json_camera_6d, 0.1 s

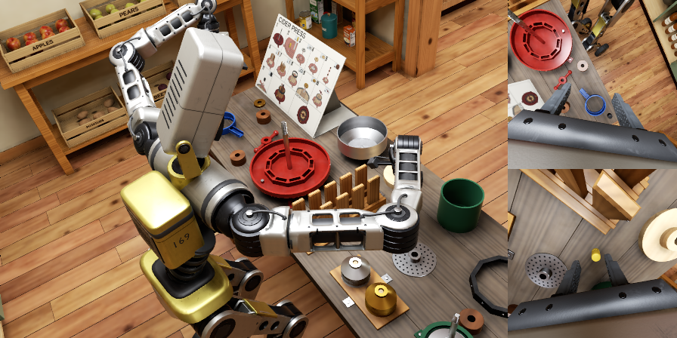R 413 94 1354, 15 71 69, 20 -71 68, 44. L -127 -307 1539, 8 90 42, -97 -3 25, 76. Base. Camera 1139, -16 -71 -69
{"right": {"position": [0.413, 0.094, 1.354], "rotation": [-0.968, -0.042, 0.248, 0.204, -0.705, 0.679], "gripper": 0.044}, "left": {"position": [-0.127, -0.307, 1.539], "rotation": [-0.239, 0.427, -0.872, -0.968, -0.031, 0.250], "gripper": 0.076}, "base": [0.000, 0.000, 0.000]}

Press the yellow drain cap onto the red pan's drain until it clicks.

{"right": {"position": [0.421, 0.089, 1.355], "rotation": [-0.967, -0.039, 0.250, 0.203, -0.708, 0.677], "gripper": 0.044}, "left": {"position": [-0.127, -0.307, 1.539], "rotation": [-0.238, 0.427, -0.872, -0.968, -0.030, 0.250], "gripper": 0.076}, "base": [0.000, 0.000, 0.000]}
